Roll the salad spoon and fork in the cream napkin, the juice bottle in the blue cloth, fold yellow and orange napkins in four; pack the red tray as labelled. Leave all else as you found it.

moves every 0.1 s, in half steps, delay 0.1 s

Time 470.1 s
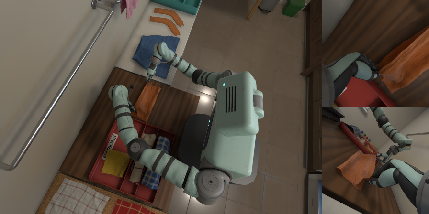C567 R498742395478591465459459418000t513534605i517540605m505537605e577735402 L478742347568570479566428479000t511463604i519461604m502461606e490687281

R509472497503502502500 L512474493504500508500
R512474496504502501500 L512474493504500508500
R513476494e501498506 L514474493503500509500
R513476494502500501500 L515474491503500509500
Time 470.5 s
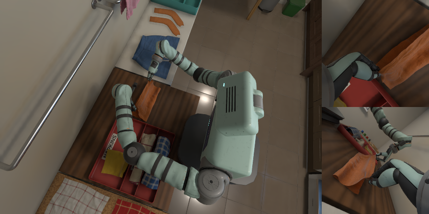C567 R500736394477592468459461418000t513534605i517540605m505537605e579734405 L480736346563575480571434477000t511463604i519461604m502461606e487684276

R514476493 L517474492503500509500
R516476494502500501500 L520476492503500509500
R519476493501500503500 L521478490503500509500
R520476492501500503500 L524476489503500509500e494494487
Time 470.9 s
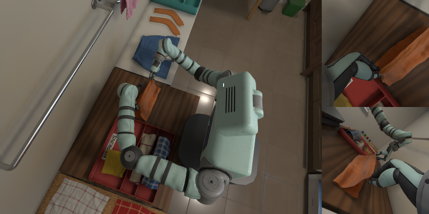C567 R503732393477592469459462417000t513534605i517540605m505537605e581733406 L484732345557580482576440475000t511463604i519461604m502461606e485680272

R520480492 L524478489502500511500
R520484492501502503500 L524482489502500511500
R522486493 L524484489503500509500
R522488493 L527486489503500509500
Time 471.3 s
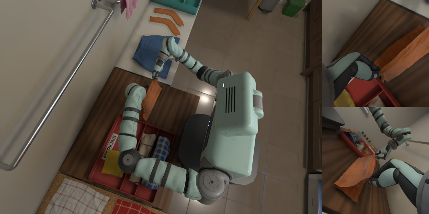C567 R507728392474592469459461418000t513534605i517540605m505537605e585733407 L488728343550585484581448474000t511463604i519461604m502461606e484678269

R520488492 L528488490505500511500
R520490492502500501500 L527490489504500512500
R522492493e512504493 L528492487502500511500
R522492493499500502500 L529492488503500509500
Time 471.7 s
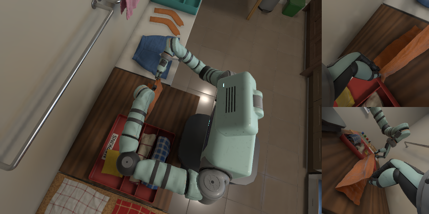C567 R511726390474592470459461417000t513534605i517540605m505537605e589733408 L494726341542590487585456473000t511463604i519461604m502461606e483675266

R522494493 L529492488505500511500
R523496491502500501500 L528494487505500511500
R521496490 L527496489503500507500
R520500492 L525500490499500504500
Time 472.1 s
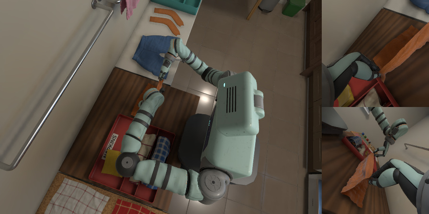C567 R515725389473591470459461418000t513534605i517540605m505537605e593734407 L499725340536593489588463471000t511463604i518461604m502461606e483672265

R520506494 L523506491
R522510493 L523512491
R520514492 L523516491
R520518492 L520516492e500520500
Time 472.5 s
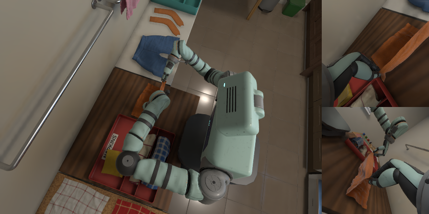C567 R520727388472591470459461417000t513534605i517540605m505537605e597736405 L505727338533594490589466471000t511463604i518461604m502461606e483671267

R513510494 L512510493
hold
hold
hold
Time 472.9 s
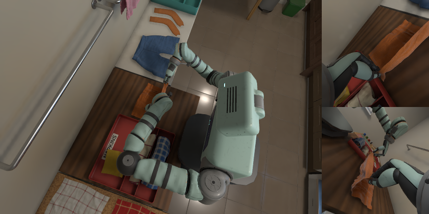C567 R523730387472591470459461417000t513534605i517540605m505537605e600737403 L508730337533594490589466471000t511463604i518461604m502461606e483674267

R492496502498500499500 L490494501499500497500
R483494503497500501500 L481490504500500493500
R480494506497500501500 L476492503498500492500
R480496506497500501500e473500501 L475494505498500492500
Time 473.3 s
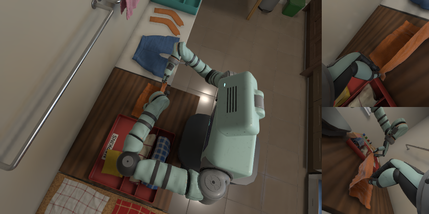C567 R520729388473591469459460418000t513534605i517540605m505537605e598737404 L505729338536593489588462472000t511463604i518461604m502461606e483674266

R480496506497500501500e473502501 L477496506498500492500
R482496505498500499500e476498503 L478496505498500492500
R481498504 L476498503497500491500
R480500506500500500500 L475500505497500491500
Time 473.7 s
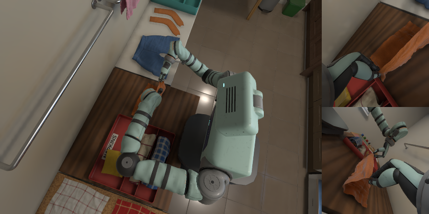C567 R516729389473590467459458419000t513534605i517540605m505537605e593737404 L499729340543590487585455472000t511463604i519461604m502461606e483676266

R480504506 L477502506498500492500
R480506506500500500500 L477504506498500492500
R480508506 L477506506497500491500
R481510504501500498500 L478506505497500491500
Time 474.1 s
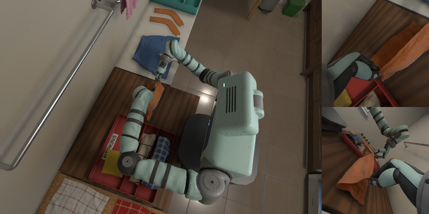C567 R510731391474590466460458419000t513534605i517540605m505537605e589736404 L494730342549586484581448474000t511463604i519461604m502461606e483678267

R481508504 L478506505498500492500
R482508505500500500500 L478508505498500492500
R483510503498500499500 L479510503497500491500
R483510503 L481510504497500491500
